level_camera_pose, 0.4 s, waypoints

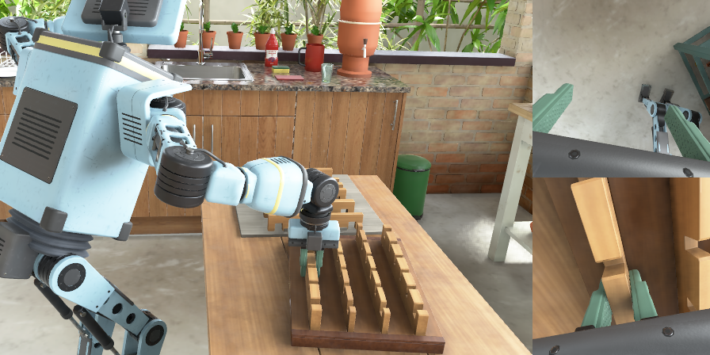R 131 659 1091, 0 100 0, 100 0 -2, 21. L -539 465 1981, 0 100 0, 77 0 -63, 110. Base. Camera 706, 2 37 93, 100 -5 0
R533665523500600500600500498021 L365616745500600500577500437110 B500500500

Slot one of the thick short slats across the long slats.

R533663523500600501600500498032
